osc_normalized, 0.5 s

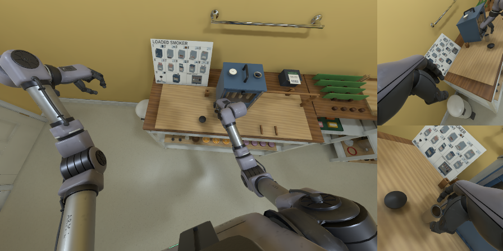R 523 -335 89, 3 1 -100, 100 -4 3, 35, tips 15 12 124, 23 80 126, 5 44 74, -11 40 66, -27 37 59. L 682 240 378, 6 -8 -100, -53 84 -10, 28, tips 15 -25 125, 22 -69 126, 5 -68 125, -11 -41 66, -27 -38 59. Base. Camera 213 -19 838, 34 -12 -93, -33 -94 0

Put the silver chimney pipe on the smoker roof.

[0.005, -0.003, -0.161, 0.000, 0.000, 0.000, 0.56, 0.003, 0.064, -0.003, -0.006, -0.071, -0.006, 0.000, 0.000, 0.000, 0.000, 0.000, 0.000, 0.000, 0.000, 0.000, 0.000, 0.000, 0.000, 0.000, 0.000, 0.000, 0.42, 0.000, 0.000, 0.000, 0.000, 0.000, 0.000, 0.000, 0.000, 0.000, 0.000, 0.000, 0.000, 0.000, 0.000, 0.000, 0.000, 0.000, 0.000]
